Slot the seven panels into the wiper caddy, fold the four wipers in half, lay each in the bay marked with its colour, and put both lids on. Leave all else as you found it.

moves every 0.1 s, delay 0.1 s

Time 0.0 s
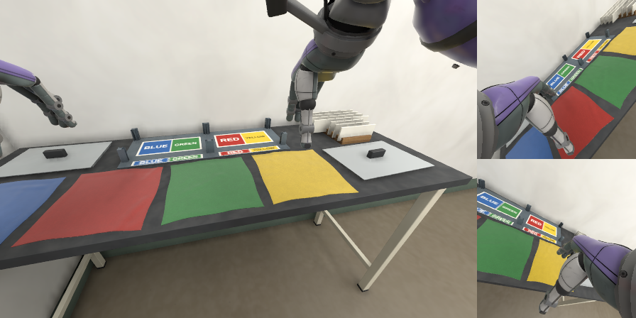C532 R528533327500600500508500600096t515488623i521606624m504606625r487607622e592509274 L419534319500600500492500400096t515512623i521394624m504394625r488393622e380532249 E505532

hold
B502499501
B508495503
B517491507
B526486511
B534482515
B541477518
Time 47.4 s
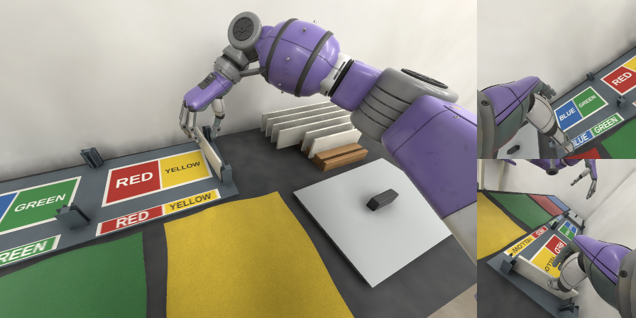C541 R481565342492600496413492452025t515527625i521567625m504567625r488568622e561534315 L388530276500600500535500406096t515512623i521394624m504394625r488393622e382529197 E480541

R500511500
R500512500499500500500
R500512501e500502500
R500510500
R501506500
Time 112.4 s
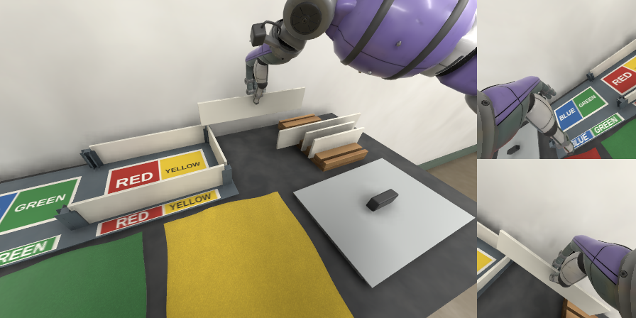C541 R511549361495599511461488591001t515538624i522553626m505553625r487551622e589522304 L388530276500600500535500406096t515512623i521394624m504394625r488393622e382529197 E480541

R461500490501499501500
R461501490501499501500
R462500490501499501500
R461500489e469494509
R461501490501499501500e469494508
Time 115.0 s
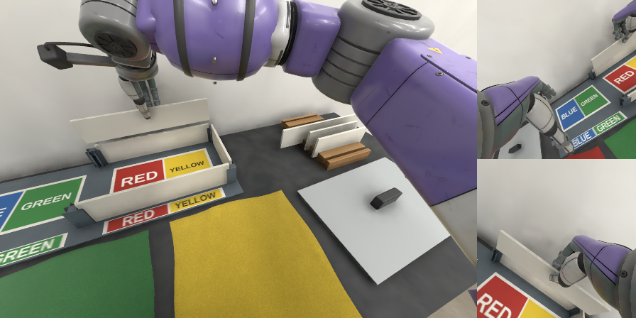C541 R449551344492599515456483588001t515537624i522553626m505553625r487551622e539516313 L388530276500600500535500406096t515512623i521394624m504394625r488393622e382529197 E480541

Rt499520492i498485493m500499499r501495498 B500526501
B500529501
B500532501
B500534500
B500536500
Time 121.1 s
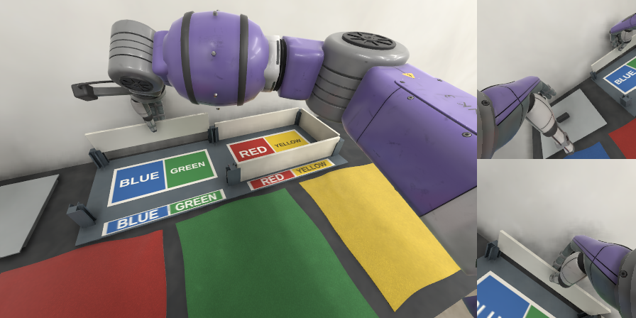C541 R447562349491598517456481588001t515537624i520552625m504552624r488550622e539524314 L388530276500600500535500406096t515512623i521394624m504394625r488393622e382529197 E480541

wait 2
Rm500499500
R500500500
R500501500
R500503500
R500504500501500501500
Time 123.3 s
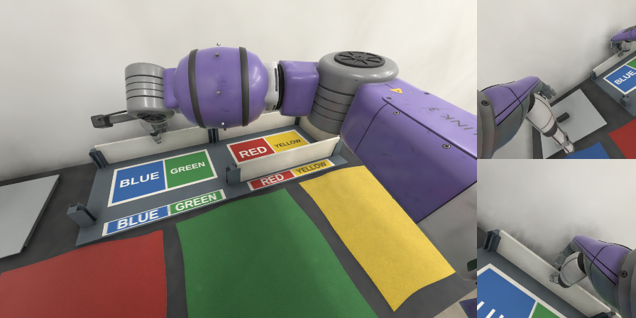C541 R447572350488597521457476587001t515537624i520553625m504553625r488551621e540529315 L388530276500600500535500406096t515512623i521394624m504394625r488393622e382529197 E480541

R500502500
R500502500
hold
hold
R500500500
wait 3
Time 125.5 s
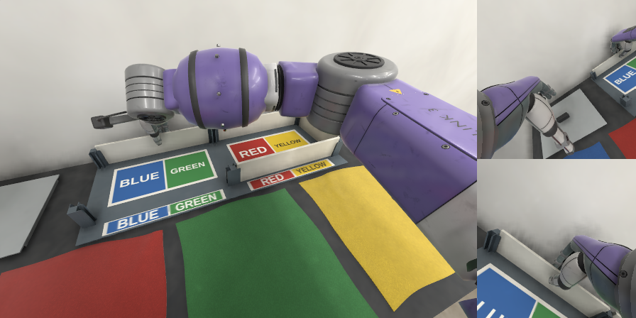C541 R447572350488597521457476587011t515532625i520558625m504558625r488556622e540529315 L388530276500600500535500406096t515512623i521394624m504394625r488393622e382529197 E480541

Rm500502500
Ri501501500
R500499500
R500496500
R500492500
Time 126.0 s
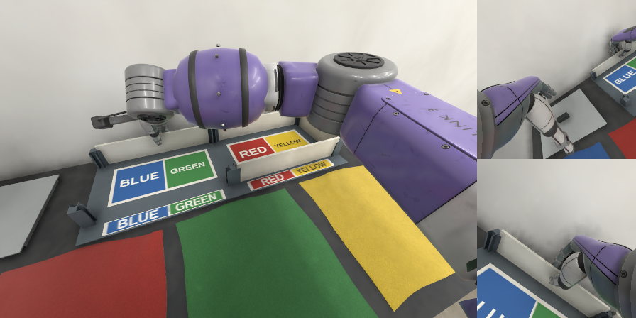C541 R447572350488597521457476587012t515533625i521560625m504560625r488561622e540529315 L388530276500600500535500406096t515512623i521394624m504394625r488393622e382529197 E480541

R500489500
R501487500
R501487498
R501487496
R501488495
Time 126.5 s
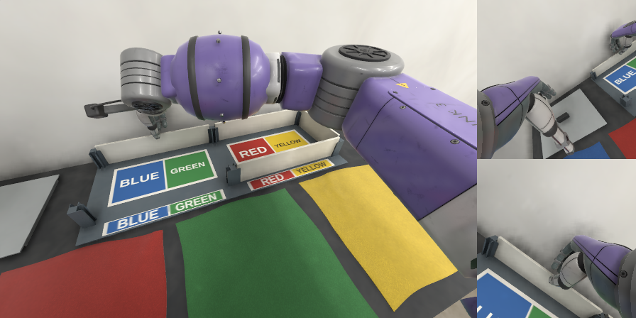C541 R447567350488597521457476587013t515533625i521561625m504560625r488561622e540527314 L388530276500600500535500406096t515512623i521394624m504394625r488393622e382529197 E480541

R502489495
R502492496
R501495498
R501497499
hold
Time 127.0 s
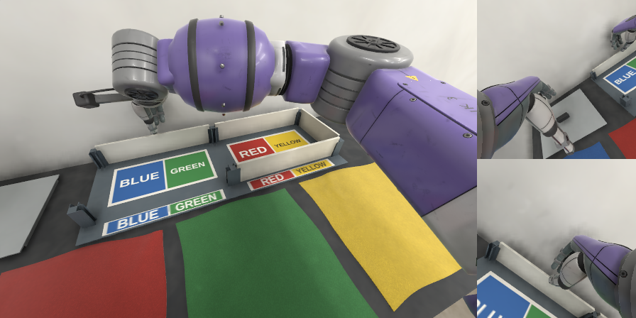C541 R448562348488597521457475587013t515533625i521561625m504560625r488561622e541524314 L388530276500600500535500406096t515512623i521394624m504394625r488393622e382529197 E480541

hold
hold
R504500501
R510499501
R518498502500501499500e515496501
R524497503499501499500e522493500
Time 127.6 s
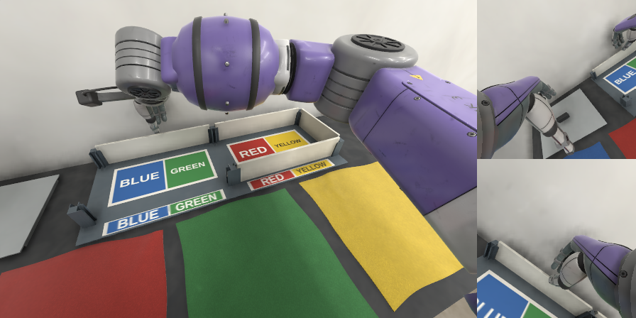C541 R450561348488597521457476587013t515533625i521561625m504560625r488561622e543524315 L388530276500600500535500406096t515512623i521394624m504394625r488393622e382529197 E480541

R532496505498501499500
R538495506498501499500
R543498506498502499500
R543495506498502499500
R544495506e539497493
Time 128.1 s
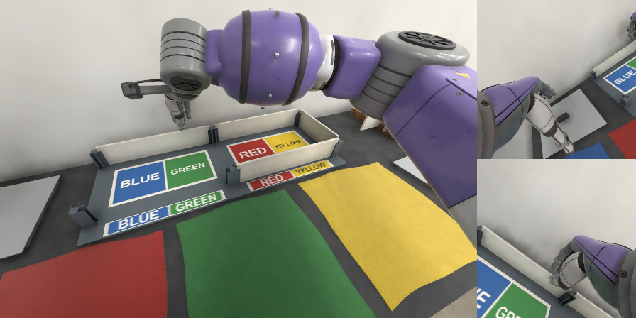C541 R467560351490598519459478588013t515533625i521561625m504560625r488561622e558524314 L388531276500600500535500406096t515512623i521394624m504394625r488393622e382529197 E480541

R544495506498501498500
R544496506498501498500
R544496507498502499500
R545498507498502499500
R544498507498501499500e533500485
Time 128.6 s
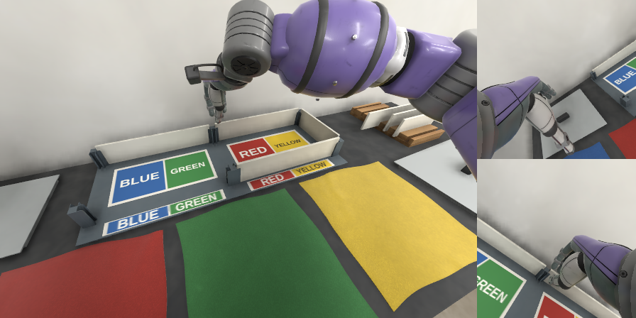C541 R490557354492598517460481590013t515533625i521561625m504560625r488561622e578523310 L388530276500600500535500406096t515512623i521394624m504394625r488393622e382529197 E480541

R544499507498501499500
R544499507498501499500
R544500507498501499500
R543501507499501499500
R544502507499501499500
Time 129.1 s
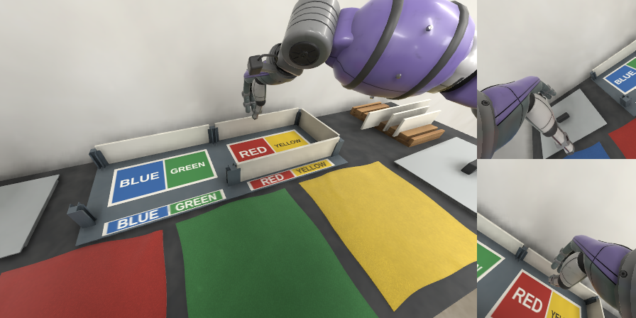C541 R510557357494599514462485591013t515533625i521561625m504560625r488561622e595525301 L388530276500600500535500406096t515512623i521394624m504394625r488393622e382529197 E480541

R544502507498501499500
R544503508498501499500
R544504508e521502480
R544504508499501499500
R544503508498501499500
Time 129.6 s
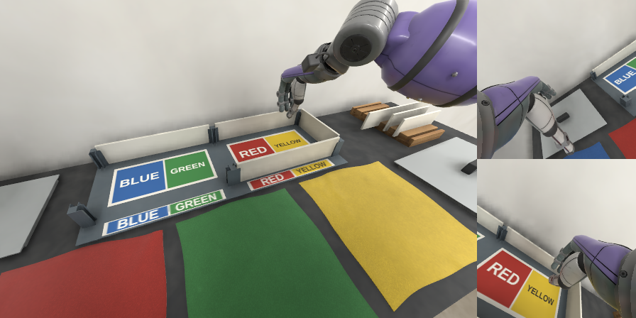C541 R535558361496599512463488592013t515533625i521561625m504560625r488561622e607528290 L388530276500600500535500406096t515512623i521394624m504394625r488393622e382529197 E480541

R543504508
R542503508
R536503506499501500500
R528502505
R520502504499501499500
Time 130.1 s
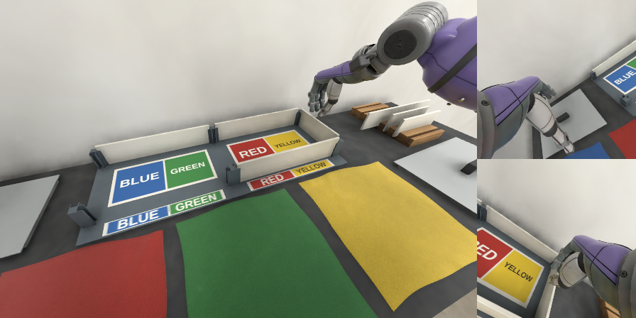C541 R555560365496599510464490593013t515533625i521561625m504560625r488561622e614530282 L388530276500600500535500406096t515512623i521394624m504394625r488393622e382529197 E480541

R514502502
R507501501
hold
hold
hold
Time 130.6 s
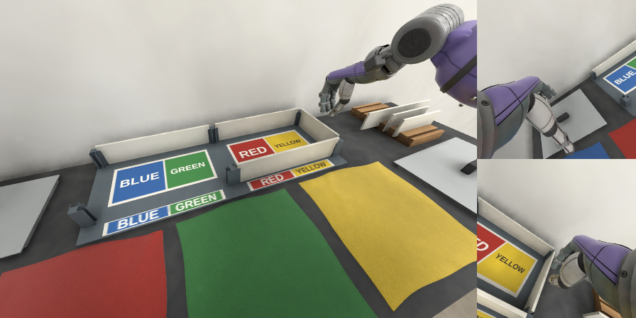C541 R563561366497600509465491593013t515533625i521561625m504560625r488561622e616530280 L388530276500600500535500406096t515512623i521394624m504394625r488393622e382529197 E480541

hold
B500498500
R500500500 B500494500
B500490500
B500486500
B500482500
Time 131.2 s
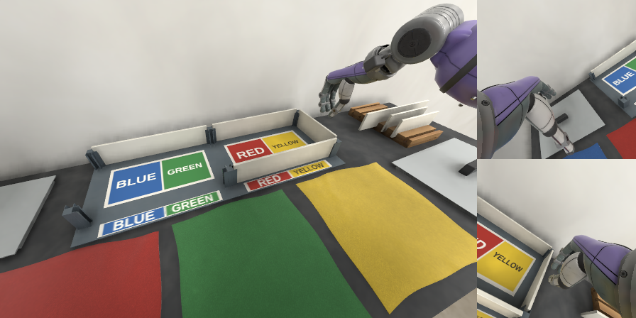C541 R563561366497600509465491593013t515533625i521561625m504560625r488561622e615530280 L388530276500600500535500406096t515512623i521394624m504394625r488393622e381529197 E480541

B500477500
B500474500
B500471500
B500468500
B500466500
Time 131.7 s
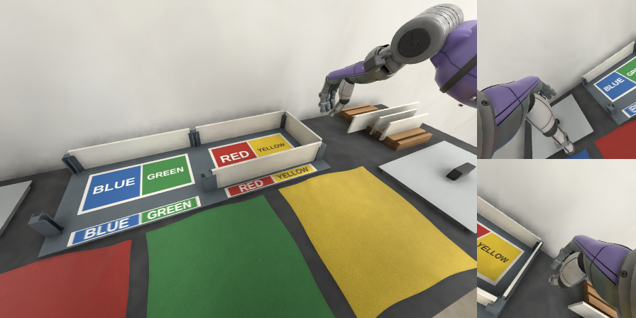C541 R563561366497600509465491593013t515533625i521561625m504560625r488561622e614530279 L388530276500600500535500406096t515512623i521394624m504394625r488393622e380529196 E480541

B500464500
B500462500
B500460500
B500459500
B500459500
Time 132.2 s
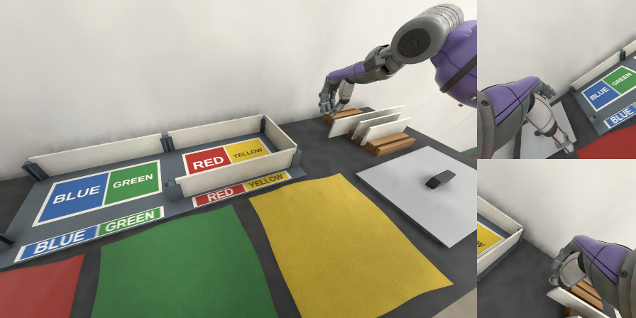C541 R563561366497600509465491593013t515533625i521561625m504560625r488561622e614530279 L388530276500600500535500406096t515512623i521394624m504394625r488393622e380529196 E480541

B500460500
B500460500
B500461500
B500462500
B500465500
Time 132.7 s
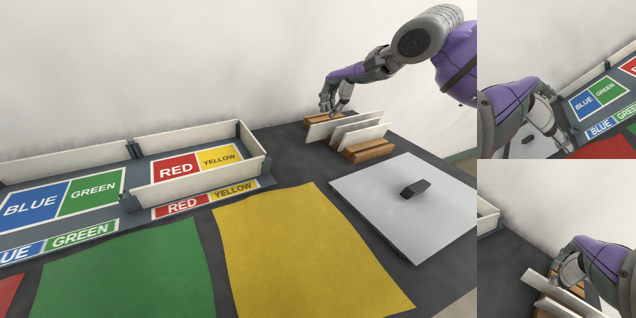C541 R563561366497600509465491593013t515533625i521561625m504560625r488561622e614530279 L388530276500600500535500406096t515512623i521394624m504394625r488393622e380529196 E480541

B500468500
B500470500
B500473500
B500476500
B500480500
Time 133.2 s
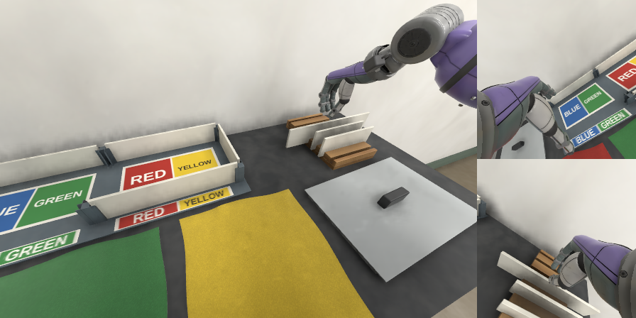C541 R563561366497600509465491593013t515533625i521561625m504560625r488561622e614530279 L388530276500600500535500406096t515512623i521394624m504394625r488393622e380529196 E480541

B500484500
B500488500
B500492500
hold
hold
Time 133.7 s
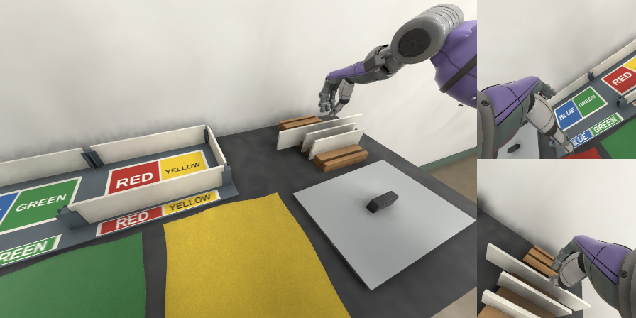C541 R563561366497600509465491593013t515533625i521561625m504560625r488561622e615530280 L388530276500600500535500406096t515512623i521394624m504394625r488393622e381529197 E480541

hold
hold
hold
hold
R500501500
R500502500
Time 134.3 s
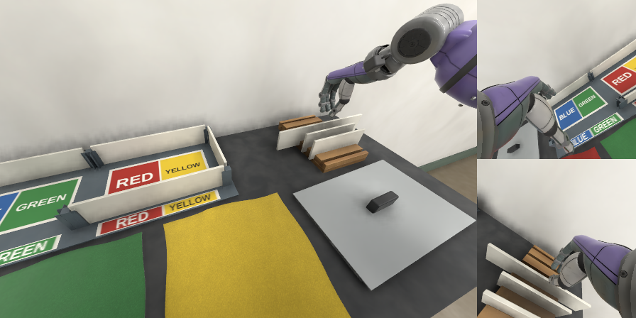C541 R563561366497600509465491593013t515533625i521561625m504560625r488561622e616530280 L388530276500600500535500406096t515512623i521394624m504394625r488393622e382529197 E480541

R499504500
R499505499
R499505499
R499505499
R498506500
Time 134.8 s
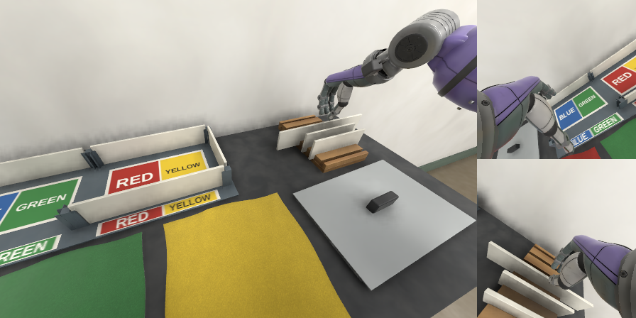C541 R562563366497600508465491593013t515533625i521561625m504560625r488561622e616531280 L388530276500600500535500406096t515512623i521394624m504394625r488393622e382529197 E480541

R499506500
R499506499
R499506499
R499506499
R499506500
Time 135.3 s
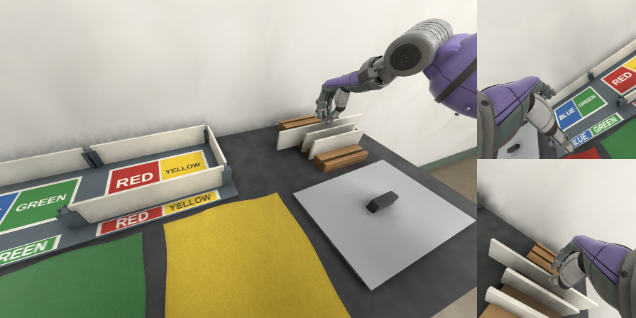C541 R562566365497600509465491593013t515533625i521561625m504560625r488561622e616531279 L388530276500600500535500406096t515512623i521394624m504394625r488393622e382529197 E480541

R500506500
R500506500
R500506500
R500506500
R500506500
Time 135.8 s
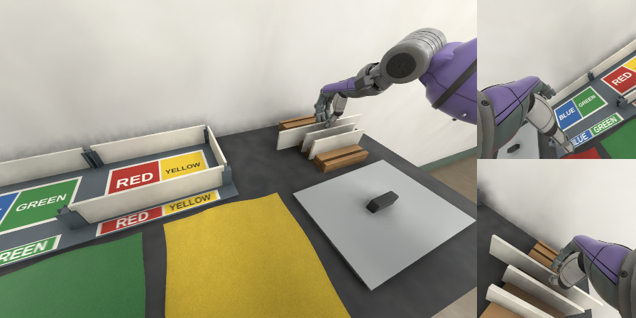C541 R562569365497600509465491593013t515533625i521561625m504560625r488561622e616532279 L388530276500600500535500406096t515512623i521394624m504394625r488393622e382529197 E480541

R500505500
R500504500
R500503500
hold
hold
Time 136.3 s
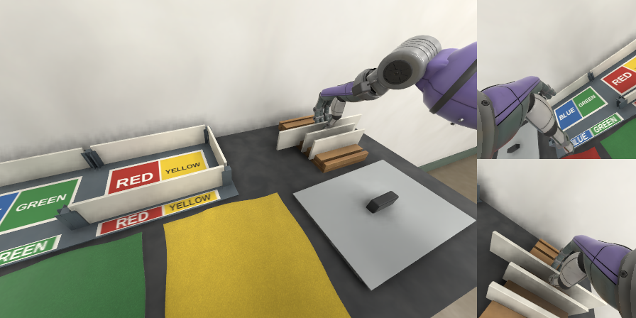C541 R562571365497600509465491593013t515533625i521561625m504560625r488561622e616532279 L388530276500600500535500406096t515512623i521394624m504394625r488393622e382529197 E480541

hold
Rt500506500i500495500m500496500r500496500
R500500499r500495500
Rt500506500i500494500m500495500r500495500
Rt500506500i500494500m500495500r500495500
Rt500501499m500495500r500495500
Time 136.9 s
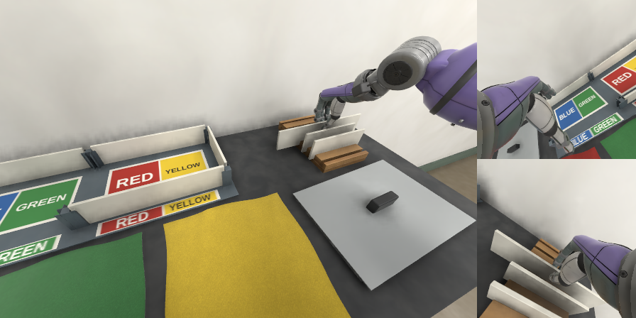C541 R561571365497600509465491593004t515537625i521556626m504557625r488557622e616532279 L388530276500600500535500406096t515512623i521394624m504394625r488393622e382529197 E480541

R500500500t501509497i499497498m500500499r500499499
Rt502518493i499494496m500499498r500497499
Rt503526490i499490495m500497497
Ri499488495m501495497r501497499
Rr501495498
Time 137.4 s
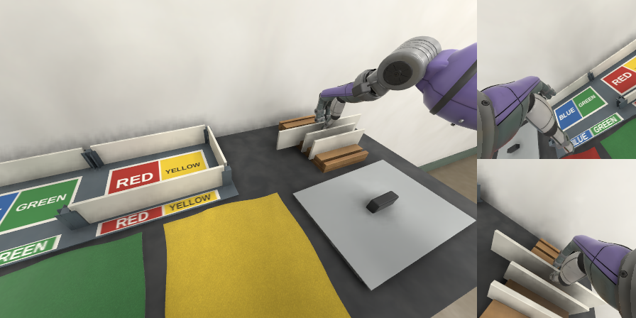C541 R561571365497600508465491593001t515539625i521555625m504555625r487555622e616532279 L388530276500600500535500406096t515512623i521394624m504394625r488393622e382529197 E480541

R500499500500500501500
hold
hold
R500500501500500500500
hold
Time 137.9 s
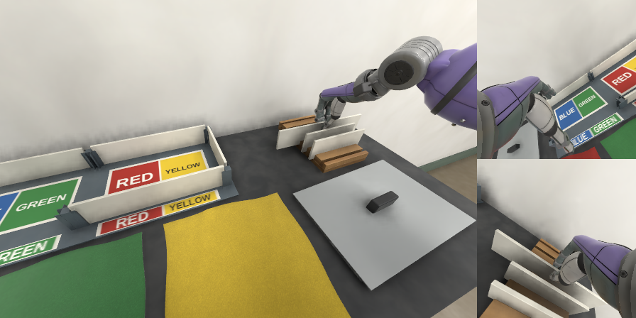C541 R561571365497600508464491593001t515539625i520555625m505555625r487555622e617532278 L388530276500600500535500406096t515512623i521394624m504394625r488393622e382529197 E480541

R500500500
hold
R500498500
R500495500
R500492500
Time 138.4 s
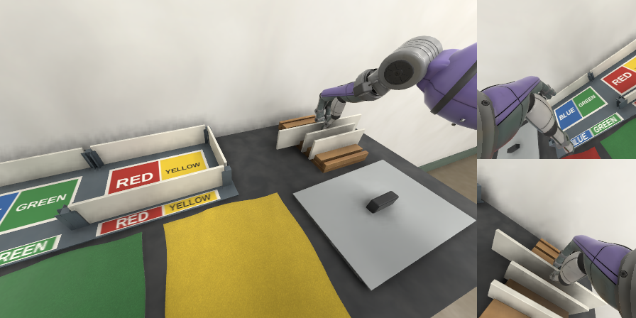C541 R562571365497600508464491593001t515539625i520555625m505555625r487555622e616532278 L388530276500600500535500406096t515512623i521394624m504394625r488393622e382529197 E480541

R500490500
R500489501
R500488501
R500490500
R500494499
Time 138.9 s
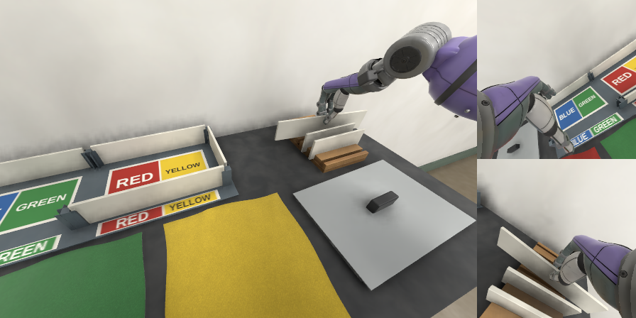C541 R562566365497600508464491593001t516540625i520556626m505555624r487553621e616532279 L388530276500600500535500406096t515512623i521394624m504394625r488393622e382529197 E480541

hold
hold
Rt501522491i500486495m500496499
hold
R500499500
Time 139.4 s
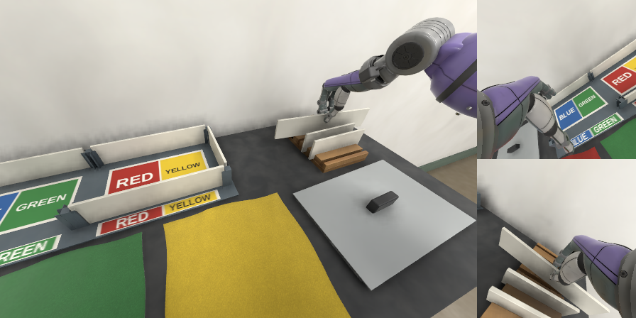C541 R562565365497600508464491593001t516539625i522556626m505555625r488553621e616531279 L388530276500600500535500406096t515512623i521394624m504394625r488393622e382529197 E480541

R500495500
R500490500
R500483500
R499477500
R499471500
